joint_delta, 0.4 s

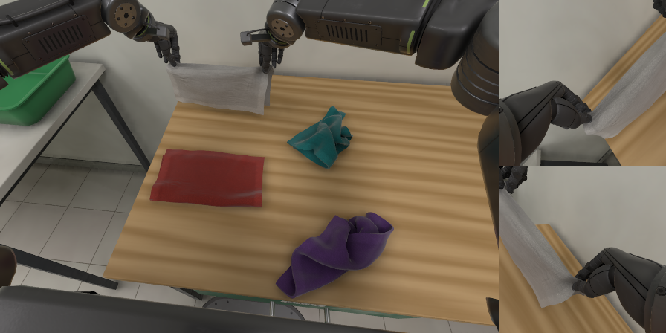R joints 107 10 -110 70 78 -50 53, 664 26 973, 8 2 -100, 96 28 9, 1, tips 14 31 105, 18 44 106, 7 45 106, -10 38 102, -23 40 92. L joints 98 49 -95 82 76 -53 29, 664 260 973, 8 -2 -100, -98 17 -9, 0, tips 13 -34 105, 18 -45 106, 6 -44 106, -10 -38 102, -23 -40 92. Torso joints 645. Base. Head 6 55. Camera 127 9 1304, 57 6 -82, 10 -99 0

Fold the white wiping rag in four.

R500501499500500500500499t505541473i497475487m497487493r500500500l500500500 L500501500500500500498500t506459473i497526486m498513492r500499500l500499500 B500500500
